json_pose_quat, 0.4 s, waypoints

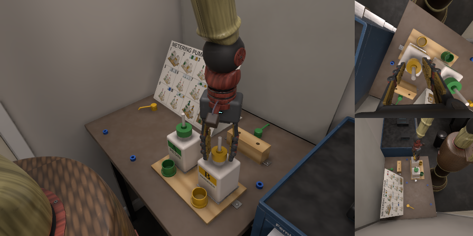R 478 114 162, 0 0 -100, -66 75 0, 52. Base. Camera 193 -232 610, 36 72 -59, 87 -49 -8
{"arm": {"position": [0.478, 0.114, 0.162], "rotation": [0.001, 0.353, -0.936, 0.000], "gripper": 0.052}, "base": [0.000, 0.000, 0.000]}

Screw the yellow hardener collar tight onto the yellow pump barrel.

{"arm": {"position": [0.479, 0.114, 0.162], "rotation": [0.002, 0.731, -0.683, -0.001]}}
